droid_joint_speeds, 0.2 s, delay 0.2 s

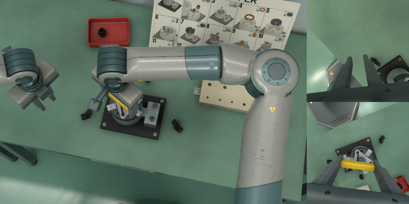R joints 102 6 -90 105 -78 88 -48, 478 85 218, 0 0 -100, 55 83 0, 79. L joints 106 60 -105 128 95 -84 -58, 474 306 159, 0 0 -100, 83 -56 0, 29. Torso joints 678. Base. Camera 119 -40 1328, 32 3 -95, 13 -99 1

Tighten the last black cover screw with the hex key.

[-0.10, -0.01, 0.12, 0.02, -0.09, 0.13, -2.05, 0.46, 0.00, 0.00, 0.00, 0.00, 0.00, 0.00, 0.00, 0.77, 0.000, 0.000, 0.000, 0.00]
